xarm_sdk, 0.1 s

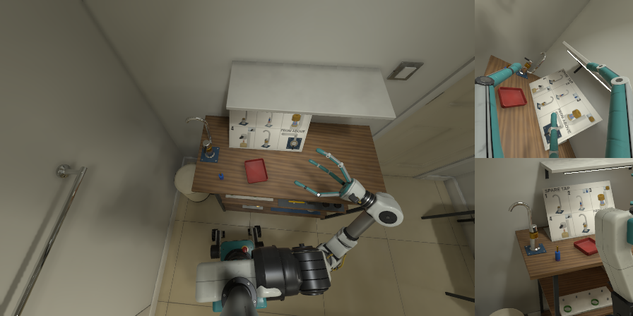R 399 -307 288, 67 74 -6, 73 -64 23, 155, tips 0 -83 200, 73 42 200, -73 42 200. Camera 152 -13 946, 41 -2 -91, -7 -100 -1
arm.set_servo_cartesian([399.1, -306.6, 287.7, 105.3, -76.3, 123.3])
arm.set_gripper_position(751)
arm.move_thumb(0.0, -83.5, 199.7)
arm.move_index(72.6, 41.7, 199.9)
arm.move_middle(-72.6, 41.7, 199.9)

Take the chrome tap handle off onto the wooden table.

arm.set_servo_cartesian([407.6, -294.7, 289.0, 238.6, -85.8, -7.6])
arm.set_gripper_position(657)
arm.move_thumb(0.0, -72.4, 199.8)
arm.move_index(62.6, 36.7, 199.9)
arm.move_middle(-62.5, 36.7, 199.9)
